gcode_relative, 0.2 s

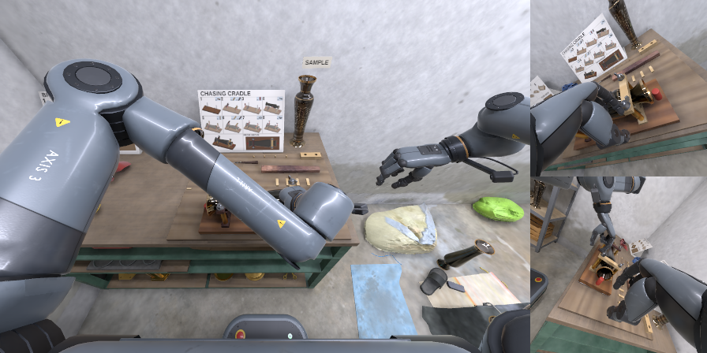R 463 -353 222, 5 24 -97, 17 95 25, 20, tips 17 21 124, 26 72 125, 6 44 75, -13 41 66. L 390 -85 165, 0 0 -100, -97 -26 0, 18, tips 17 -21 124, 25 -67 124, 6 -44 75, -13 -40 67. Base. Head 0 47. Camera 129 -1 603, 68 0 -73, 0 -100 0

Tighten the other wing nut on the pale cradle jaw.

T1 G91 G1 X0.0 Y0.0 Z0.0 A0.0 B0.0 C0.0 S20.1
T2 G91 G1 X11.1 Y8.1 Z-0.6 A0.0 B0.0 C0.0 S19.2
T2 M100 (index) -0.1 -1.0 0.7
